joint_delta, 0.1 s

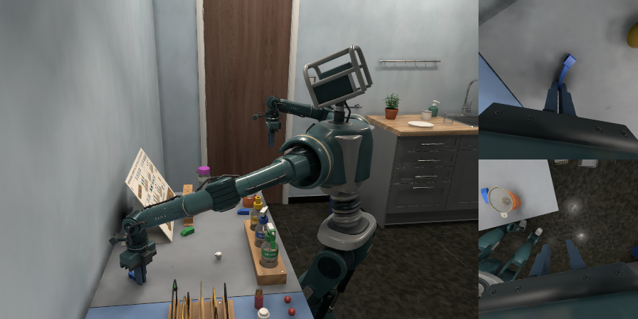R joints 93 50 -77 101 -85 104 8, 462 -236 254, 1 1 -100, 69 -73 0, 32. L joints 76 76 -104 55 103 -66 -16, 385 651 14, -1 0 -100, 11 -99 -1, 5. Torso joints 445. Base. Camera -428 1196 753, 57 -75 -33, -79 -61 1

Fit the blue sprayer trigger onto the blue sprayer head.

L500500500500500500500495 B500500500
